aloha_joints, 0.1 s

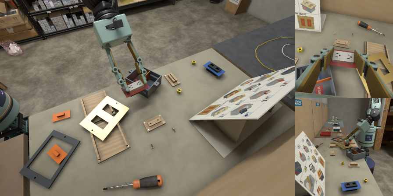R joints 15 44 101 -74 45 -49, 808 -444 145, 5 -72 -69, -100 -7 0, 66. Torso joints 140. Base. Camera 688 -809 570, 25 52 -82, 89 -45 -1
[0.259, 0.772, 1.770, -1.283, 0.792, -0.851, 0.37, 0.140, 0.000, 0.000, 0.000]

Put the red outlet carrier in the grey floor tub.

[0.212, 0.743, 1.833, -1.394, 0.699, -0.842, 0.29, 0.140, 0.000, 0.000, 0.000]
